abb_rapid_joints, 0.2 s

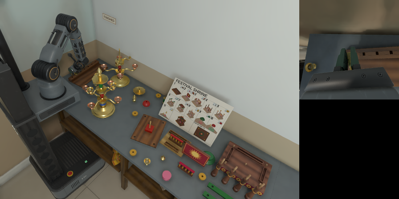R joints -23 47 125 88 46 11, 327 259 869, -22 69 -69, 95 30 0, 11. Torso joints 575. Base. Camera -260 -1022 1879, 57 43 -70, 67 -73 9
MoveAbsJ [-22.8,46.8,125.4,87.8,45.9,10.8], vmax, fine, tool0;
g_MoveTo 11.5;
Set_torso [575.4];
Set_base [0.0,0.0,0.0];

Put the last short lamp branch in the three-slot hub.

MoveAbsJ [-22.3,46.7,121.5,75.0,48.1,15.8], vmax, fine, tool0;
g_MoveTo 8.1;
